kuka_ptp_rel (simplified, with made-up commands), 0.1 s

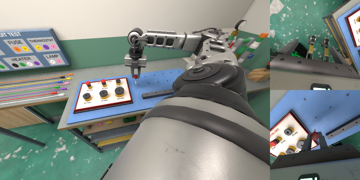R joints 53 88 -53 112 -91 91 -94, 347 -421 884, -1 0 -100, -88 -47 1, 24. L joints 116 40 -86 111 116 -102 74, 360 136 1057, 0 0 -100, 0 -100 0, 110. Torso joints 340. Base. Head -53 46. Camera 88 -65 1215, 42 -56 -72, -80 -60 0

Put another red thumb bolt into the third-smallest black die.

R: PTP_REL {A1 2.76, A2 -4.42, A3 -1.08, A4 -3.22, A5 -1.62, A6 2.11, A7 -3.54}
R: GRIP(0.8)
